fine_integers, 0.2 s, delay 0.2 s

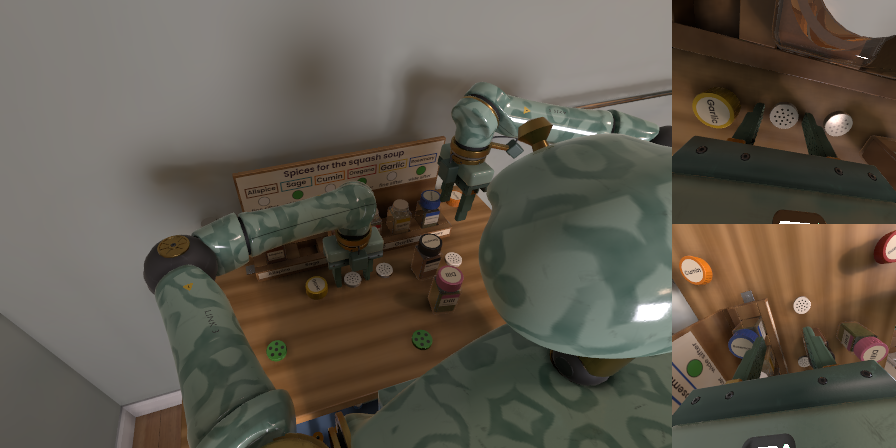R 516 -172 134, 0 1 -100, -100 1 0, 53. L 489 58 12, 0 0 -100, -1 -100 0, 54. Base. Camera 60 209 609, 70 -19 -69, -28 -96 -2
51626,-17197,13433,-22119,22232,31,5293,48929,5838,1222,31370,-114,74,5373,0,0,0

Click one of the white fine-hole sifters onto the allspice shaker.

47913,-17699,9180,-25128,18714,-7,5293,48934,5811,1197,31371,-123,86,2457,3,-3,-1
